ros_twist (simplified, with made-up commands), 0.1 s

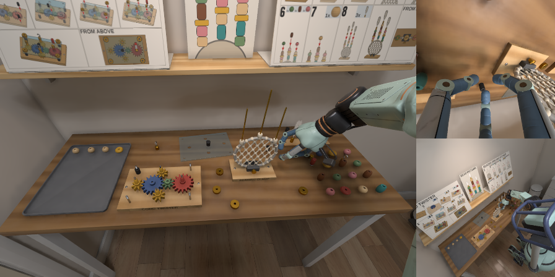R 527 -88 57, 23 39 -89, 15 89 43, 30, tips 0 -23 146, 20 12 147, -20 11 147. Base. Head -3 42. Camera 105 206 518, 74 -4 -67, -5 -100 0

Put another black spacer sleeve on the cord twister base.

twist: {linear: {x: 0.013, y: 0.004, z: 0.000}, angular: {x: 0.00, y: 0.00, z: 0.00}}
gripper: {position: 0.030}
thumb: {thumb_x: 0.000, thumb_y: 0.000, thumb_z: 0.000}
index: {index_x: 0.000, index_y: 0.000, index_z: 0.000}
middle: {middle_x: 0.000, middle_y: 0.000, middle_z: 0.000}
cmd_vel: {linear: {x: 0.000, y: 0.000}, angular: {z: 0.00}}
head: {pan: 0.00, tilt: 0.00}
